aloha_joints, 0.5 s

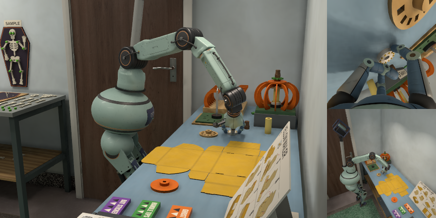R joints 32 61 71 36 67 -145, 493 -192 788, 0 58 -82, 0 82 58, 47, tips 0 28 102, 30 16 150, -29 15 150. Torso joints 277. Base. Camera 447 -1857 1307, -16 96 -24, 99 17 -1
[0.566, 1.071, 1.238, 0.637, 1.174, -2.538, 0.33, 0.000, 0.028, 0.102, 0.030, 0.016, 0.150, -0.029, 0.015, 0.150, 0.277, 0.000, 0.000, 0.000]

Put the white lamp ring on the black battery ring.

[0.566, 1.030, 1.268, 0.631, 1.175, -2.532, 0.21, 0.000, 0.028, 0.102, 0.015, 0.009, 0.146, -0.015, 0.012, 0.147, 0.277, 0.000, 0.000, 0.000]
